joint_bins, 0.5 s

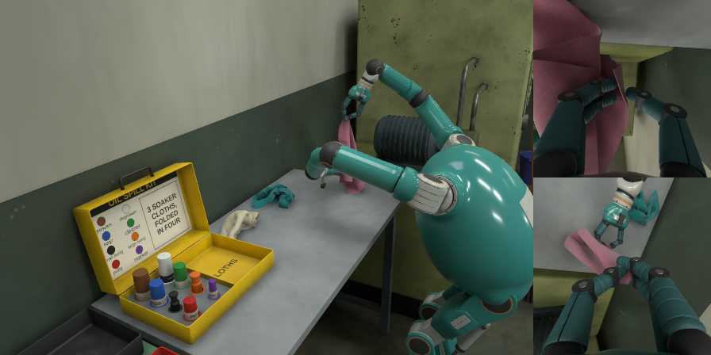R joints 140 73 -64 95 104 -98 32, 526 -165 1203, 43 18 -88, 78 41 47, 0, tips 0 -1 144, 12 0 146, -12 4 147. L joints 133 33 -123 75 -123 -36 143, 593 -175 960, 7 -96 -27, 100 7 1, 12, tips 0 14 142, 12 -15 145, -12 -15 145. Torso joints 384. Base. Camera -196 1475 1643, 54 -76 -37, -83 -56 -6

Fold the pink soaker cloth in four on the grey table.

128 128 128 128 128 128 128 0 128 128 128 128 128 128 128 128 128 128 128 128 128 128 128 128 9 128 128 129 128 128 129 128 129 129 128 128 128 128
